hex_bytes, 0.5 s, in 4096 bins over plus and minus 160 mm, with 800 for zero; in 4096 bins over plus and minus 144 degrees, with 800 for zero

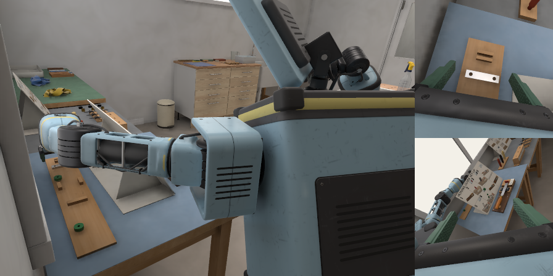R 268 149 883, -92 37 16, 29 34 89, 110. L -544 508 936, -37 77 52, 82 0 58, 106. Base. Camera 567, 3 39 92, 100 -7 0

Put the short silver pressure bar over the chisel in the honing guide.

80080080080080080000079681D883800800800248800800800
